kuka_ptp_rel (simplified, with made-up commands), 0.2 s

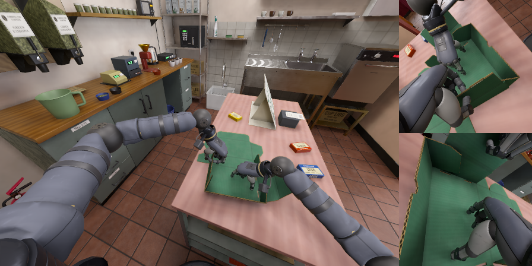R joints 36 35 -46 101 61 -66 -19, 509 -98 16, 1 0 -100, 46 89 0, 59, tips 13 -4 124, 14 97 126, 6 43 73, -10 41 65, -22 39 58. L joints 80 29 -84 92 92 -70 -29, 510 45 118, 0 23 -97, -1 97 23, 0, tips 18 -34 107, 20 -48 104, 7 -46 64, -10 -45 60, -22 -41 51. Torso joints 656. Base. Camera 130 19 598, 75 17 -64, 23 -97 0

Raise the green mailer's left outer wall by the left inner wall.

R: PTP_REL {A1 0.00, A2 0.00, A3 0.01, A4 -0.05, A5 0.03, A6 0.02, A7 -0.05}
R: GRIP(58.3)
L: PTP_REL {A1 0.12, A2 -0.22, A3 -0.10, A4 -0.04, A5 -0.22, A6 -0.18, A7 0.23}
